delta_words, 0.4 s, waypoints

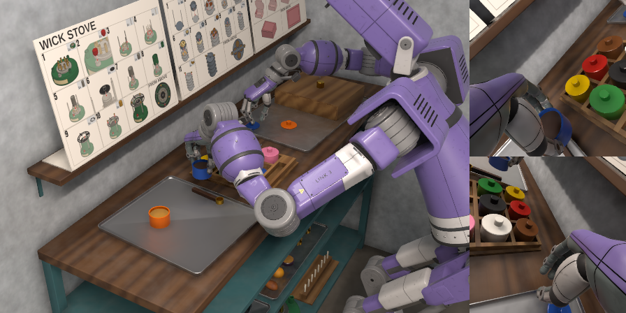R 76 854 1701, 0 100 -1, -96 0 -29, 19, tips 14 30 124, 23 63 125, 6 64 125, -10 40 65. L -85 834 1378, -1 100 0, 61 1 -79, 48, tips 15 -15 125, 24 -77 125, 6 -79 125, -10 -42 57. Base. Camera 924, 0 51 86, 100 -1 0

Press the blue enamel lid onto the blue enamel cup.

R left 13 down 18 away 64 tipaway 0 close 1t500500500i500500500m500501500r500500500 L right 89 up 13 away 51 cw 12 close 15t500482497i500509499m500508498r500499499 B500500500
